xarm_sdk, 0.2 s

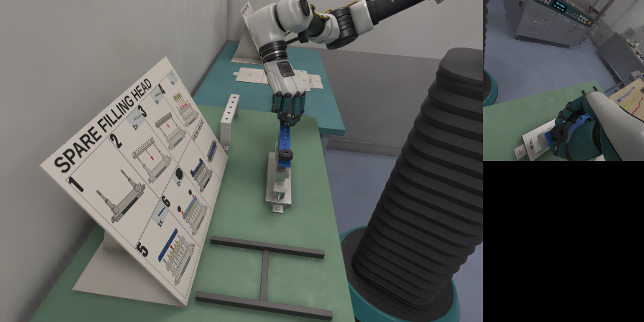R 426 -412 135, 0 0 -100, 41 91 0, 23, tips 14 26 126, 25 64 127, 6 64 127, -9 40 66, -21 39 60. Base. Camera 1023 -122 470, -66 -46 -59, -60 79 6
arm.set_servo_cartesian([426.3, -412.3, 135.4, -179.8, -0.1, 156.1])
arm.set_gripper_position(201)
arm.move_thumb(14.4, 26.2, 125.8)
arm.move_index(24.8, 63.9, 126.7)
arm.move_middle(5.9, 63.8, 126.7)
arm.move_ring(-9.4, 40.4, 66.0)
arm.move_little(-21.1, 39.2, 59.7)
base.move(0.0, 0.0, 0.0)

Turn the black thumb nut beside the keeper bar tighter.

arm.set_servo_cartesian([426.7, -412.8, 134.3, -180.0, -0.3, 155.3])
arm.set_gripper_position(64)
arm.move_thumb(17.4, 53.2, 114.8)
arm.move_index(21.8, 55.9, 121.7)
arm.move_middle(6.0, 55.8, 120.7)
arm.move_ring(-10.4, 40.4, 63.0)
arm.move_little(-21.1, 39.3, 56.7)
